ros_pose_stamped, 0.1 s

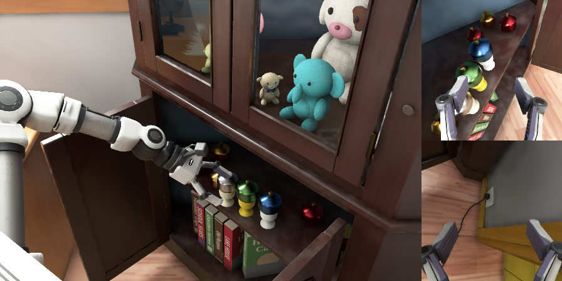R 488 -297 17, 58 39 -71, 80 -42 43, 96. L 568 362 144, 61 -53 -59, -76 -60 -25, 69. Camera 154 -244 867, 42 67 -62, 84 -55 -2
right_pose: {position: {x: 0.4883, y: -0.2974, z: 0.0169}, orientation: {x: 0.753, y: 0.538, z: 0.378, w: 0.013}}
right_gripper: {position: 0.0960}
left_pose: {position: {x: 0.5680, y: 0.3616, z: 0.1437}, orientation: {x: 0.776, y: -0.440, z: 0.442, w: 0.088}}
left_gripper: {position: 0.0686}

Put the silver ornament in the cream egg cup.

right_pose: {position: {x: 0.4885, y: -0.2972, z: 0.0168}, orientation: {x: 0.753, y: 0.538, z: 0.378, w: 0.013}}
left_pose: {position: {x: 0.5467, y: 0.3359, z: 0.1438}, orientation: {x: 0.785, y: -0.420, z: 0.426, w: 0.159}}
